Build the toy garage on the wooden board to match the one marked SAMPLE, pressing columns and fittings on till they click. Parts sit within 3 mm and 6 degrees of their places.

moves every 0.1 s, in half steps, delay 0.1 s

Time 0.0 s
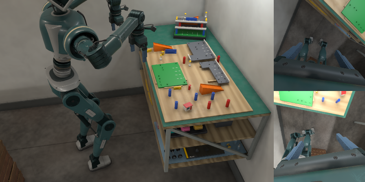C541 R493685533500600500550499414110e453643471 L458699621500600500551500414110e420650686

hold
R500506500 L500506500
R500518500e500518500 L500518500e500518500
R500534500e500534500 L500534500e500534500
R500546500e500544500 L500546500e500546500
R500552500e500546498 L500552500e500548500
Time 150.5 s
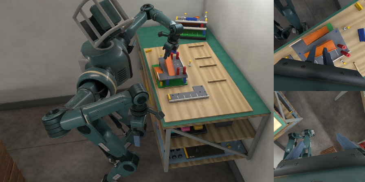C541 R493705419500600500479500402110e421663399 L534727594478597514555501583023e508675647

L465506618496448488500
L458506617498450488500
L454506616500450488500
L454506616500450488500e373548502
L454506618501452490500e384520493
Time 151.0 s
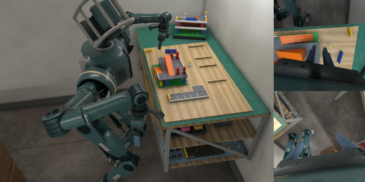C541 R493705419500600500479500402110e422663399 L525728625486599501511501599023e472693659

L453506622503454490500e385490486
L453506622505456489500e398464482
L453510620507458491500e410444481
L459534609507460491500e428442478
L465562594507466491500
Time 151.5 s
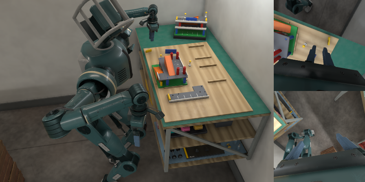C541 R493705419500600499479500402110e422664399 L513731656496600498470501595023e443690656

L478588560505476493500
L492600525504488497500
L497590507e504512499
L498568500
L500536500
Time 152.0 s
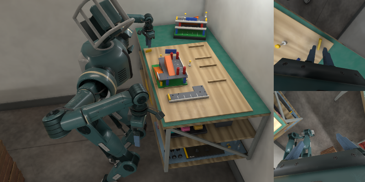C541 R493705419500600499479499402110e422664399 L509753667500600500456500590023e436687653

L500512500
hold
hold
hold
L502514500500498500500
L502526502500496500500
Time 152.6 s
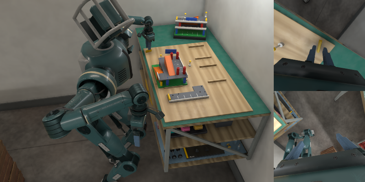C541 R493705419500600499479499402110e422664399 L509756667500600500456500590023e437688653

L502526502500496500500
L500520500500498500476
L500512500
hold
hold
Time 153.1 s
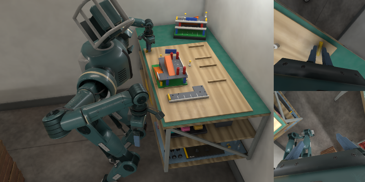C541 R493705419500600499479499402110e422664399 L510762667500600500454500589014e438688654

hold
hold
L500494500
L500468500e493500497
L500434500e489498495
L500404500e487490496
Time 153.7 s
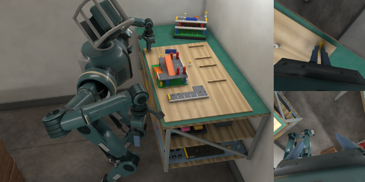C541 R493705419500600499479499402110e422664399 L510759667500600500454500589011e437688654

L502384500498502500500e494488499
Re498500500 L509376491498510500500e507486503
L517382477498522500500
L537412448500532502500e534468513
L559446419500536502500
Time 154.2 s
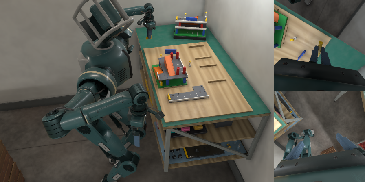C541 R493705419500600499479499402110e422663399 L511730665501600500461501592010e437685654

L570478399500540502500
L573498392498542500500
L573506392498542498500
L573506392498544498500
L573506392500546500500
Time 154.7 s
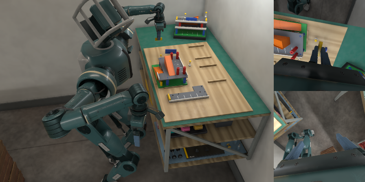C541 R493705419500600499479499402110e422663399 L528723639500600500497500600010e457681659

L573506392500548500500
L572508395498548500500
L572508395498548498500
L572506395500548498500
Re498500500 L573506392500548498500e620512452
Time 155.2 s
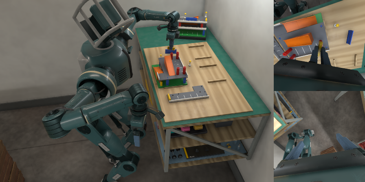C541 R493705419500600499479499402110e422663399 L547725611499600500540500592010e489685656

L574506394500548500500
L574506394500548498500
L572508395500546498500
L572508395500546498500
L572506395500544500500
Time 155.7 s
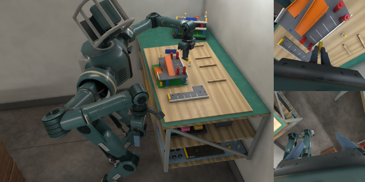C541 R493705419500600499479499402110e422663399 L565726582500600500575500566010e519688639

L572506395500544500500
L574508394500542498500
L572514397500538498500
L563540408500536498500
L554568426500534498500
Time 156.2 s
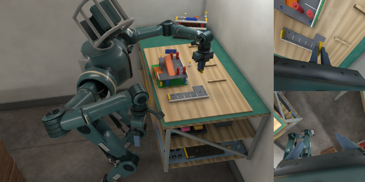C541 R493705419500600499479499402110e422663399 L584729553499600500595501531010e539689610

L534594457498522498500
L514604484498510498500
L504594501
L501570504
L500540502
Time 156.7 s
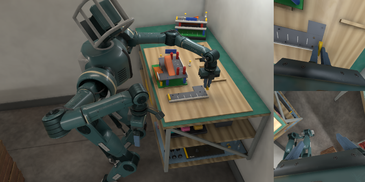C541 R493705419500600499479499402110e422663399 L591751541500600500599500514010e542698598

L500518502
L500506502
hold
hold
hold
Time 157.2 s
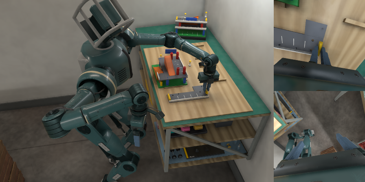C541 R493705419500600499479499402110e422663399 L591757542500600500599500515010e541700598

hold
L501502494
L502504488
L501508490
L500508498
L500510502
L501510504
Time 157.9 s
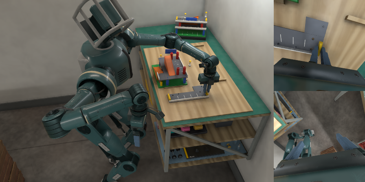C541 R493705418500600499479499402110e422663399 L591758540500600500599500515010e541701596

L498512502
L500512500
L500508500
hold
L500508500
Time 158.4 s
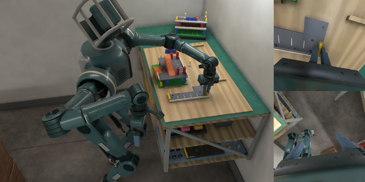C541 R493705419500600499479499402110e422663399 L591760540500600499599500515010e541702596

hold
hold
L500512500
L500516500
L500518500
L500520500
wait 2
L500506500
L500494500
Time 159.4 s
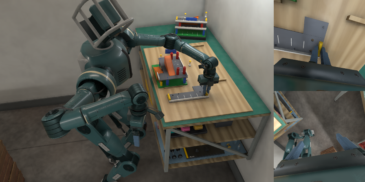C541 R492705419500600499479499402110e422663399 L591760540500600500599500515010e541702596

L500492500
hold
hold
hold
hold
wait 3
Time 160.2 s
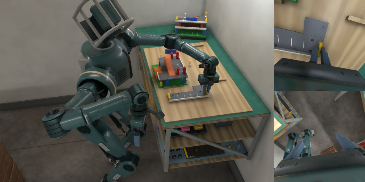C541 R493705419500600499479499402110e422663399 L592759540500600500599500515010e541701596

L498504500
L498508500500502500510
L500508500500500500509
L500502500
hold
L500494500
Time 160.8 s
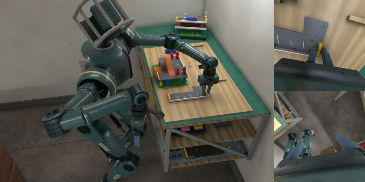C541 R493705419500600499479499402110e422663399 L591760540500600500599500515019e541702596

L500470500
L499444506500502500500
L493432537500512500500
L488440572500522502500
L484462601500530502500
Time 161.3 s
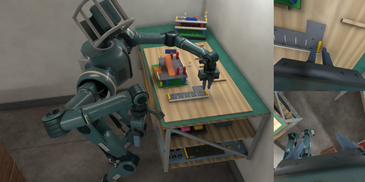C541 R493705418500600499479499402110e422663399 L591751543500600500599500511019e541698600

L480484616500534502512
L477496621500536502500
L479498620500538502500
L479498622500540502500
L479500622500540502500
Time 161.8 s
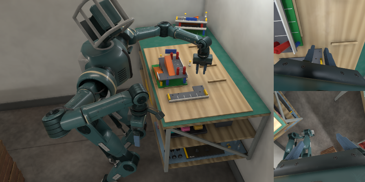C541 R493705419500600499479500402110e422663399 L587745573500600500598500480031e531695624

L479500620500540500500
L479498620502538500500
L480500614502532500500
L482504602500528502500
L488516572500520502500
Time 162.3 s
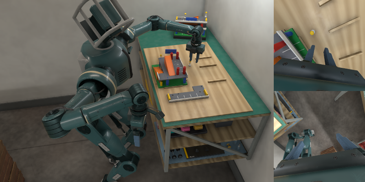C541 R493705419500600499479499402110e422663399 L582745606501600500585499448031e515692642

L492526546500510500500
L497520521502504500500
L499508506
hold
hold
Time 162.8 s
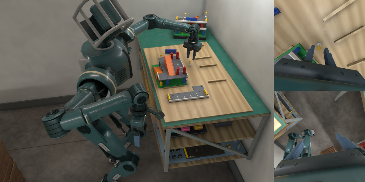C541 R493705419500600499479499402110e422663399 L580749617500600500580500439031e510693645

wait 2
L500500500
L500512498
L497530494498500500500
L495546495e500502500
L497550496e502506498
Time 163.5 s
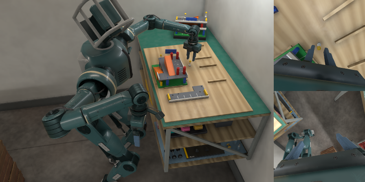C541 R493705419500600499479499402110e422663399 L580752616500600500580500439031e511693645

L500546498e502508498
L500538500e502508498
L500522502500500500468e502508498
hold
L500502500
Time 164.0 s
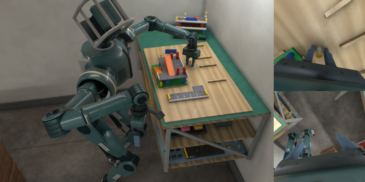C541 R493705419500600499479499402110e422663399 L580762616500600500580500439029e511695645

hold
hold
hold
L501486494
L502460486500502500500
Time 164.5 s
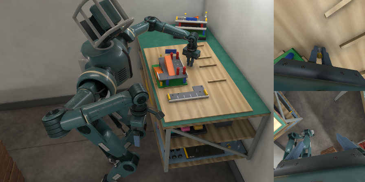C541 R493705419500600499479499402110e422663399 L580763616500600500580500439015e511695645

L508452456500506500500
L514466415500510500500
L520486384500514500500
L522494376500516500500
L520496376500516500500
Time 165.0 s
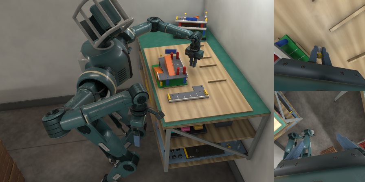C541 R493705419500600499479499402110e422663399 L582754599500600500575500434015e518695639

L520498376500516500500e561504431
L519500380500516500500
L520500386498516498500
L515506407498512498500
L511516434
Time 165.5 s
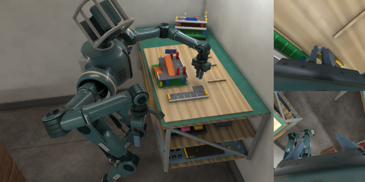C541 R493705418500600499479499402110e422663399 L586754567500600500565500424015e533697620

L507520463500504500500
L504514485
L501506496
hold
L498502500
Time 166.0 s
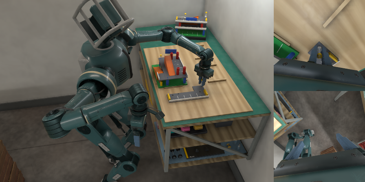C541 R493705419500600499479499402110e422663399 L588757557500600499562500421015e537699612

hold
hold
hold
L502502500
L502506500
L500510502
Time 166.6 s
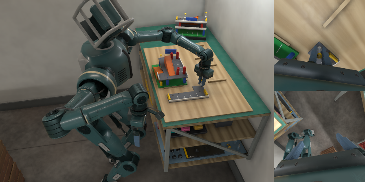C541 R493705419500600499479499402110e422663399 L588758557500600499562499421015e537699613

L500514502
L500516502
L500518500
L500520500
hold
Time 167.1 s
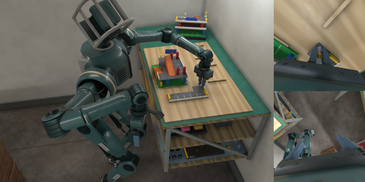C541 R492705419500600499479499402110e422663399 L588759557500600499562499421015e536700612

hold
L500510500
L500500502500500500500
L502498502
hold
L502500498
L500504498
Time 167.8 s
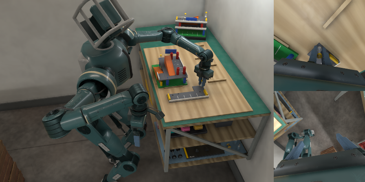C541 R493705419500600499479499402110e422663399 L588759558500600499562499421015e536700613

L500512500
L500514502
L500510500
hold
hold
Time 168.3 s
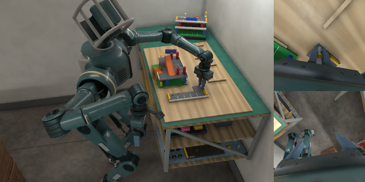C541 R493705419500600499479499402110e422663399 L588761557500600499562499421015e536700612

L500510500
L500516502
L500520502
hold
L500520502
L500518502
L500506502
L500496502
